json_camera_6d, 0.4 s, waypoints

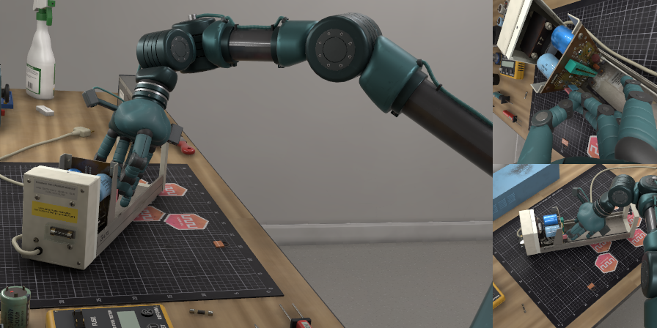R -199 35 1242, -24 92 -31, -48 16 86, 0, tips 0 -1 141, 35 78 145, 12 -2 143, -12 3 145, -35 78 145. Camera 521, 11 -95 -30
{"arm": {"position": [-0.199, 0.035, 1.242], "rotation": [-0.842, -0.354, -0.408, -0.484, 0.160, 0.860], "gripper": 0.000, "thumb": [0.000, -0.001, 0.141], "index": [0.035, 0.078, 0.145], "middle": [0.012, -0.002, 0.143], "ring": [-0.012, 0.003, 0.145], "little": [-0.035, 0.078, 0.145]}}

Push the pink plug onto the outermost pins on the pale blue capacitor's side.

{"arm": {"position": [-0.200, 0.039, 1.238], "rotation": [-0.840, -0.353, -0.411, -0.487, 0.161, 0.858], "gripper": 0.000, "thumb": [0.000, 0.008, 0.135], "index": [0.035, 0.080, 0.143], "middle": [0.012, -0.007, 0.140], "ring": [-0.012, -0.007, 0.139], "little": [-0.035, 0.080, 0.143]}}
